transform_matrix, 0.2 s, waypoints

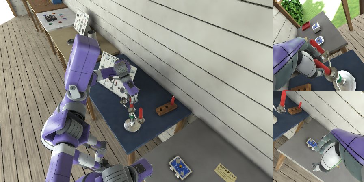R 380 -421 333, 1 -1 -100, 82 57 0, 35, tips 14 22 124, 24 72 125, 6 72 125, -10 40 66. L 372 46 275, 1 -1 -100, -59 81 -1, 14, tips 15 -31 124, 24 -59 125, 6 -60 125, -10 -43 55. Base. Camera 352 -650 1035, 6 72 -70, 100 -9 -1
right matrix: -0.569 0.822 0.005 0.380 0.822 0.569 -0.006 -0.421 -0.008 0.000 -1.000 0.333; gripper: 0.035; thumb: 0.014 0.022 0.124; index: 0.024 0.072 0.125; middle: 0.006 0.072 0.125; ring: -0.010 0.040 0.066
left matrix: -0.808 -0.589 0.007 0.372 -0.589 0.808 -0.013 0.046 0.002 -0.015 -1.000 0.275; gripper: 0.014; thumb: 0.015 -0.031 0.124; index: 0.024 -0.059 0.125; middle: 0.006 -0.060 0.125; ring: -0.010 -0.043 0.055
base: 0.000 0.000 0.000

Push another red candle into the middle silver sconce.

right matrix: -0.569 0.822 0.005 0.381 0.822 0.569 -0.007 -0.421 -0.008 0.001 -1.000 0.333; thumb: 0.015 0.022 0.124; ring: -0.010 0.041 0.065
left matrix: -0.808 -0.589 0.007 0.372 -0.589 0.808 -0.012 0.047 0.001 -0.014 -1.000 0.276; gripper: 0.012; thumb: 0.015 -0.030 0.124; index: 0.024 -0.060 0.125; middle: 0.006 -0.062 0.125; ring: -0.010 -0.043 0.056
